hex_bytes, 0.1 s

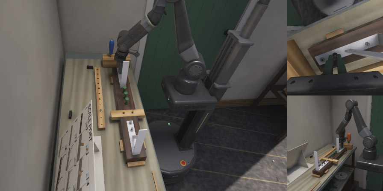R -16 780 1010, -1 100 0, -8 0 -100, 10. Base. Camera 871, 12 69 71, 99 -17 0

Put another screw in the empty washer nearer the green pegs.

800800800800800800CD9800800800
